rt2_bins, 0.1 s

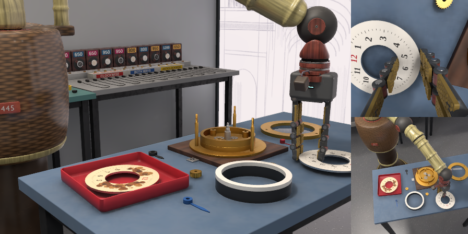R 608 609 26, 0 0 -100, -84 -54 0, 38. Camera 1341 -67 334, -88 41 -23, 43 91 -1

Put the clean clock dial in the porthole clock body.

0 128 128 134 128 128 128 198
